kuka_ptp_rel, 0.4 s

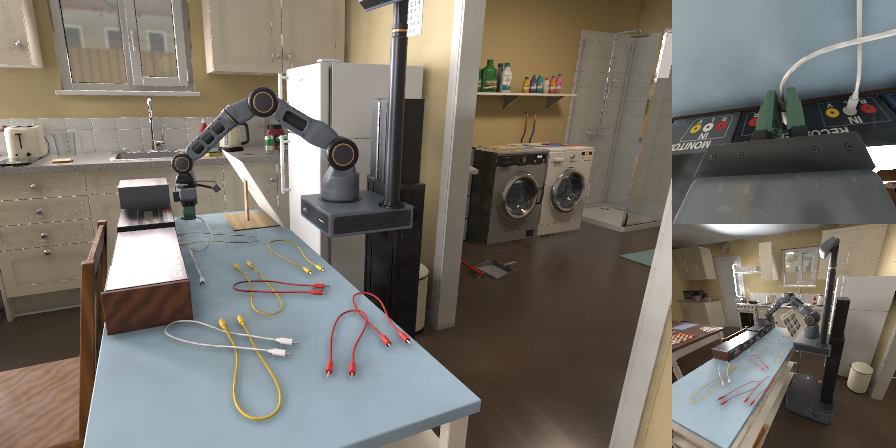R joints 14 50 82 0 49 -16, 579 -134 76, -1 0 -100, -2 100 0, 10. Torso joints 527. Base. Camera 658 1391 472, -37 -89 -28, -92 38 1

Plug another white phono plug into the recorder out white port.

PTP_REL {A1 2.84, A2 4.59, A3 -4.14, A4 -0.05, A5 -0.48, A6 -2.80}
GRIP(0.0)
